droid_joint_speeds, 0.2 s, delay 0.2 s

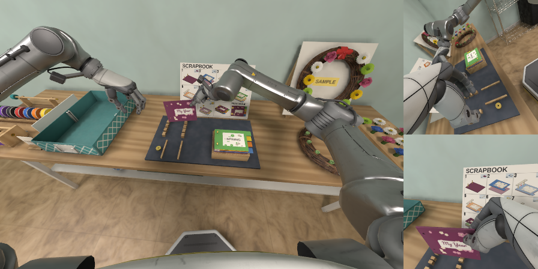R joints 64 43 -49 99 -129 60 -92, 677 14 185, 8 64 -77, 99 -14 -2, 0, tips 17 43 134, 18 57 136, 7 49 68, -11 45 61. L joints 58 71 -34 114 115 -79 -32, 560 241 247, 0 0 -100, -3 100 0, 36, tips 14 -24 134, 25 -76 135, 7 -77 135, -11 -44 71. Torso joints 673. Base. Head -3 48. Camera 135 -3 569, 67 -4 -75, -5 -100 0

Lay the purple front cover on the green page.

[-0.03, 0.24, 0.07, -0.31, 1.03, 0.46, -0.27, 1.00, 0.000, 0.000, 0.000, 0.000, 0.000, 0.000, 0.000, 0.000, 0.000, 0.000, 0.000, 0.000, 0.00, 0.00, 0.00, 0.00, 0.00, 0.00, 0.00, 0.65, 0.000, 0.000, 0.000, 0.000, 0.000, 0.000, 0.000, 0.000, 0.000, 0.000, 0.000, 0.000, 0.000, 0.000, 0.000, 0.00, 0.00, 0.00]
